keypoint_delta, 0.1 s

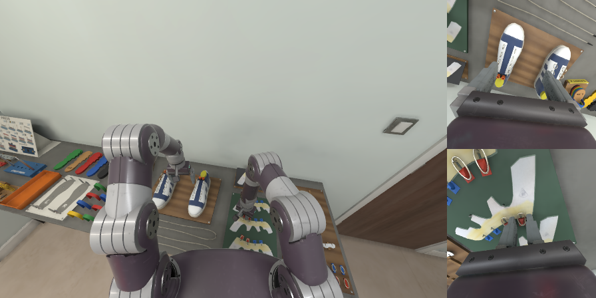R 118 857 348, 0 100 0, -85 0 53, 23. L -203 633 434, 0 100 0, -100 0 2, 94. Base. Camera 883, 0 69 72, 100 0 0

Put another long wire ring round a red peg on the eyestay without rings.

R508485494499499500499499500 L500500500500500499500500499 B500500500
